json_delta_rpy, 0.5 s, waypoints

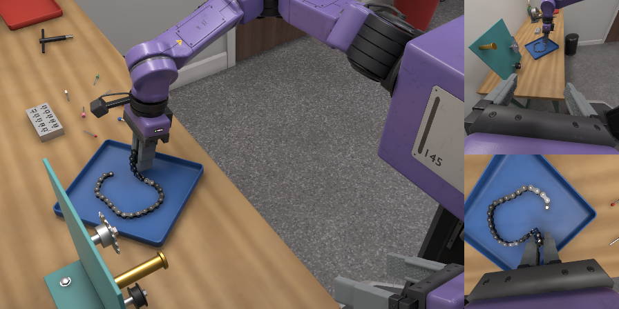R 455 -453 32, 22 -1 -97, -6 -100 0, 14. L 396 53 219, 19 -86 -47, -93 -1 -36, 94. Camera 724 232 766, -41 -58 -71, -81 58 -1

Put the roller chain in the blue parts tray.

{"right": {"position": {"x": 0.2, "y": -0.1, "z": -0.2}, "rotation": {"roll": 0.0, "pitch": -0.1, "yaw": 0.0}, "grip": 0.46}, "left": {"position": {"x": -0.1, "y": 0.1, "z": 0.1}}}
